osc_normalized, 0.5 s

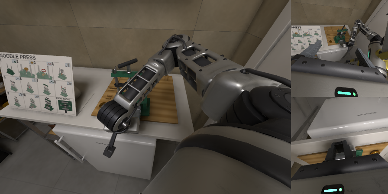R 330 -155 53, 25 -24 -94, 70 71 1, 23. L 357 215 558, 25 -83 -49, -96 -29 0, 110. Base. Head -42 43. Camera 102 -56 467, 54 -49 -68, -67 -74 0

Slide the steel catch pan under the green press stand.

[0.271, -0.268, -0.003, 0.000, 0.000, 0.000, 1.00, 0.000, 0.000, 0.000, 0.000, 0.000, 0.000, -1.00, 0.000, 0.000, 0.000, 0.000, 0.000]
